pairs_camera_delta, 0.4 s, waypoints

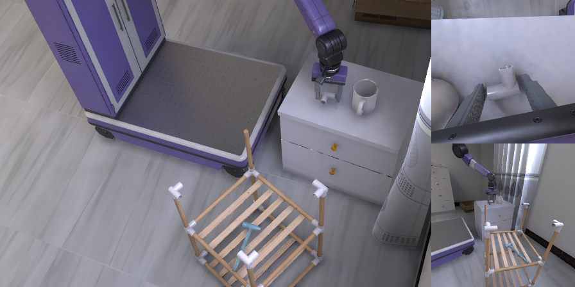R 393 -165 1949, 13 56 82, -95 -16 26, 61. Camera 2018, -13 -56 -82

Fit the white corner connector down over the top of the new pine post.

position x=+0 y=+0 z=+0 grip=-6
